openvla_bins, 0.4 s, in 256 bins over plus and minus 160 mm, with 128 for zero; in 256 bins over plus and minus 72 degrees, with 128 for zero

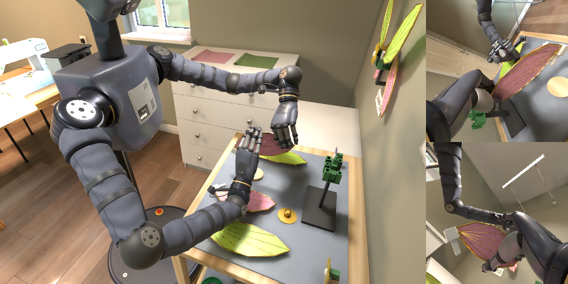R 141 14 839, 55 -45 70, -20 -89 -42, 96, tips 15 -15 121, 21 109 123, 4 110 123, -13 110 120, -28 108 100. L 233 8 806, 27 89 36, 58 -45 68, 0, tips 15 -37 124, 20 -52 125, 3 -50 125, -12 -48 122, -28 -49 110. Base. Camera 1500, -4 -80 -60

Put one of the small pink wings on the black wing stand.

131 128 129 128 125 123 255 128 128 128 128 128 128 128 128 128 128 128 128 128 128 128 128 128 128 128 128 128 0 128 128 128 128 128 128 128 128 128 128 128 128 128 128 128 128 128 128
